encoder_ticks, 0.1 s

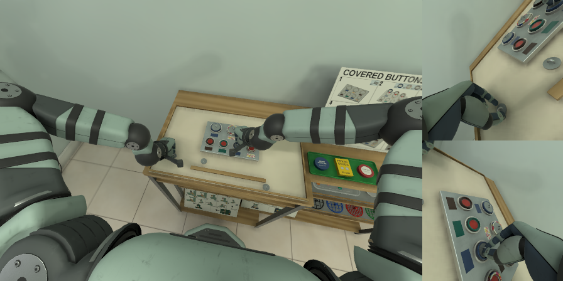R joints 108 20 55 110 39 27 -31, 495 -33 46, 0 0 -100, 91 41 0, 0, tips 13 33 104, 14 44 105, 6 37 53, -9 36 47. L joints 112 49 43 135 50 46 -12, 412 221 27, 0 -2 -100, -100 -8 0, 7, tips 13 -25 104, 13 -53 105, 6 -36 62, -8 -34 55. Torso joints 754. Base. Head 10 57. Camera 124 13 624, 53 9 -84, 17 -98 0
3274,2275,2671,3302,2494,2351,1697,0,13,33,104,14,44,105,6,37,53,-9,36,47,3321,2602,2536,3584,2620,2575,1916,7,13,-25,104,13,-53,105,6,-36,62,-8,-34,55,754,0,0,2048,2161,2697

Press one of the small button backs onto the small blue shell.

3274,2274,2670,3302,2496,2351,1698,0,15,44,101,15,35,102,6,37,53,-9,36,47,3321,2603,2536,3584,2619,2576,1915,7,13,-26,104,14,-54,106,6,-36,62,-8,-34,56,754,0,0,2048,2161,2696
